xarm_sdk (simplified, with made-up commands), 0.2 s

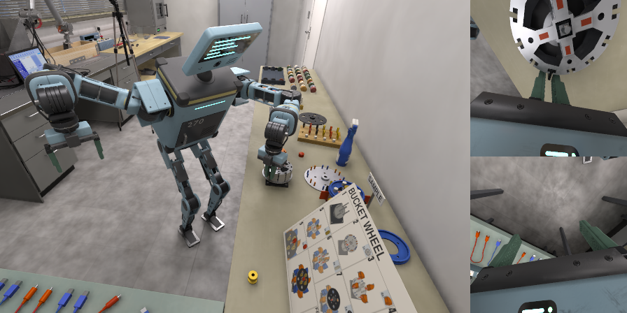R 274 -577 240, 0 0 -100, 0 100 0, 110. L 560 31 70, 1 0 -100, 97 23 1, 13. Base. Camera 1066 -606 708, -62 54 -57, 64 77 3
right.set_servo_cartesian([273.7, -577.1, 240.0, -179.9, 0.1, 180.0])
right.set_gripper_position(850)
left.set_servo_cartesian([559.5, 31.0, 69.9, 179.6, 0.3, 103.5])
left.set_gripper_position(99)
base.move(0.0, 0.0, 0.0)

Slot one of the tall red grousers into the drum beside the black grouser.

right.set_servo_cartesian([273.7, -577.0, 240.0, -179.9, 0.1, 180.0])
left.set_servo_cartesian([559.3, 32.0, 83.9, 179.7, 0.3, 103.5])
